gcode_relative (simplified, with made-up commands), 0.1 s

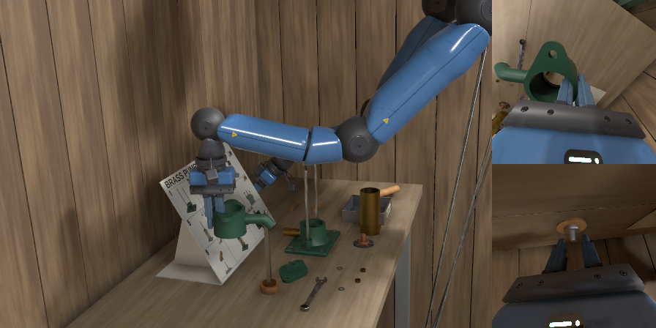R 666 -437 821, 71 -6 -70, 8 100 0, 31. L 652 255 997, 0 0 -100, 100 0 0, 11. Base. Camera 405 1530 1497, 13 -95 -27, -99 -12 -6

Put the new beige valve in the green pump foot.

T1 G91 G1 X0.1 Y-0.4 Z-2.0
T2 G91 G1 X0.0 Y0.0 Z0.0 A0.0 B0.0 C0.0 S0.0
